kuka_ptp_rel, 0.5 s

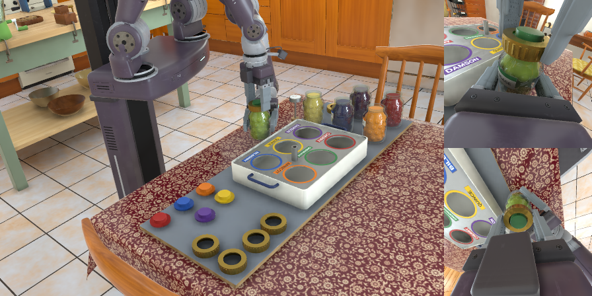R joints -20 22 26 106 -1 25 143, 392 -72 142, 1 0 -100, -85 53 -1, 58. L joints -11 42 82 47 -71 -77 -171, 394 -83 73, 17 -97 -17, -98 -18 0, 71. Torso joints 708. Base. Camera 796 -1200 660, -38 79 -48, 92 38 -10

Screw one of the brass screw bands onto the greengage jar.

R: PTP_REL {A1 0.11, A2 0.07, A3 0.14, A4 -0.31, A5 0.06, A6 0.21, A7 10.60}
R: GRIP(69.2)
L: GRIP(58.0)
